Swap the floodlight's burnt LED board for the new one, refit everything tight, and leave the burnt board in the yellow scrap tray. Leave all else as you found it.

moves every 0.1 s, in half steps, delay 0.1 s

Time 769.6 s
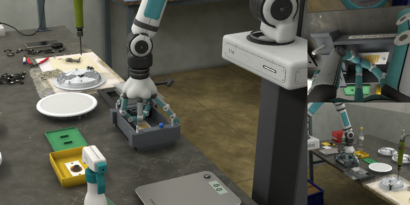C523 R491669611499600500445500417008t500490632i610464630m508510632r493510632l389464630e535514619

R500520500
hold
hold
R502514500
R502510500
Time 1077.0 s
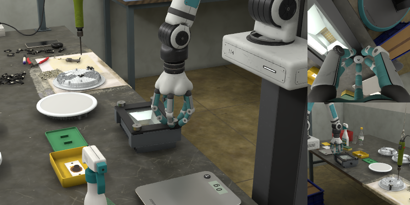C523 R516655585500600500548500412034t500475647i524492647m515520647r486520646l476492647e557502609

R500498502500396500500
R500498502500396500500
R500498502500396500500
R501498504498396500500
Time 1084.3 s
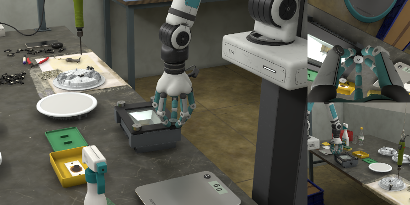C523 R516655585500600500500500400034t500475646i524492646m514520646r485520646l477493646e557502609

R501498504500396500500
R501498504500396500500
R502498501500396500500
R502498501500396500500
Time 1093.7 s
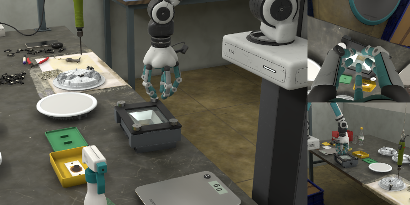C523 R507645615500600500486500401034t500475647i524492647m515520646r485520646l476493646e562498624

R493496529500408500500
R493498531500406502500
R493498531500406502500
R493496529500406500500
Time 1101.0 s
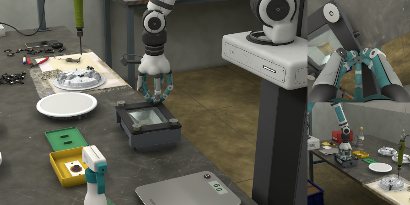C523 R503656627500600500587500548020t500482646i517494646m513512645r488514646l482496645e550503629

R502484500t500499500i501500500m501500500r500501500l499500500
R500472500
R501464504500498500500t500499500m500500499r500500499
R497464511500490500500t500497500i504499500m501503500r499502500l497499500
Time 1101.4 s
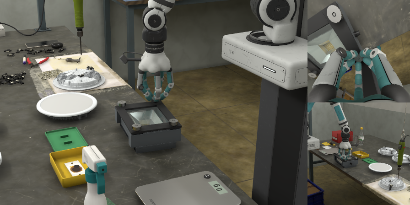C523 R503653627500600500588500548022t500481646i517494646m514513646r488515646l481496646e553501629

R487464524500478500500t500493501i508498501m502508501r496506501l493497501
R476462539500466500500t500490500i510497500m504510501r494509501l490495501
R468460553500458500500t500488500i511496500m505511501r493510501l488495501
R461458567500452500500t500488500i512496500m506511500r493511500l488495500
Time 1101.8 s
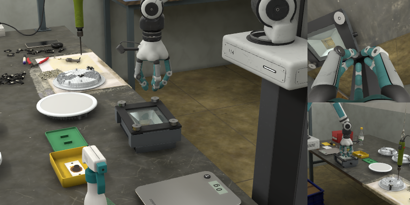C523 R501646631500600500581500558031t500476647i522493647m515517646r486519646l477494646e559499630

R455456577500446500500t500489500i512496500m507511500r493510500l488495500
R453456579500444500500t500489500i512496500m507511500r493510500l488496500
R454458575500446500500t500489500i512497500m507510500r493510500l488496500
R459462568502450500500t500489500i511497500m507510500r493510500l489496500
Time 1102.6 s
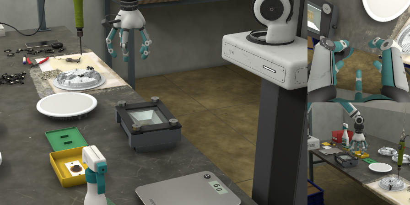C523 R482628661501600499518501598092t500446647i550484647m531543647r468544647l448483646e557500640

R487486524502484500500t500489500i511496500m507509500r493510500l489496500
R495492512502492500500t500489500i511496500m507509500r493509500l488497500
Rt500489500i511496500m507509500r493509500l488497500
Rt500489500i511497500m507510500r493509500l489497500
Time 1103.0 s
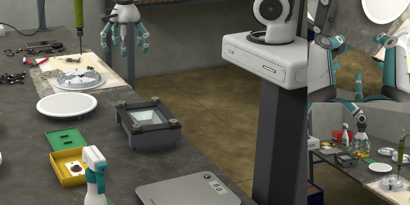C523 R478625666500600500505500600120t500432647i564479647m540555647r460555647l435479647e556501641

R502500500t500489500i511497500m507510500r493509500l489496500
Rt500489500i511497500m507509500r493509500l489496500
Rt500489500i511496500m506509500r494509500l490497500
Rt500492500l494498500
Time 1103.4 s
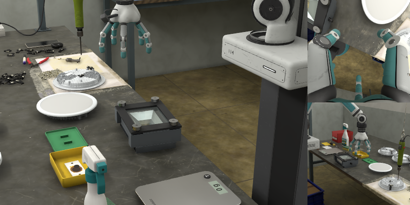C523 R478625666500600500505500600150t500418647i578475647m549567647r451567647l420474647e556501641

R501500498m502503500
hold
hold
hold
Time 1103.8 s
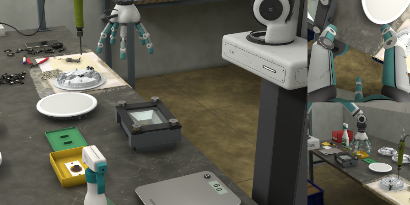C523 R478625666500600500505500600158t500410647i586472647m553573647r447573647l414472647e556501641

hold
hold
hold
hold
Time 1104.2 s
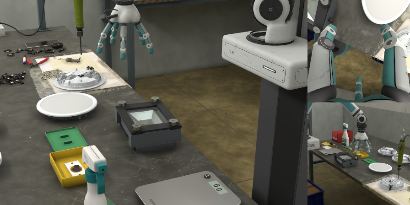C523 R478625666500600500505500600158t500410647i586472647m553573647r447573647l414472647e556501641

hold
hold
hold
hold
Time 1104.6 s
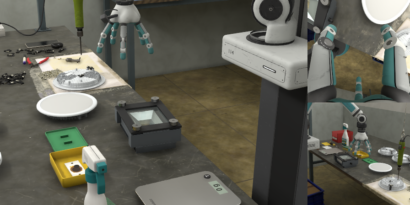C523 R478625666500600500505500600158t500410647i586472647m553573647r447573647l414472647e556501641

done
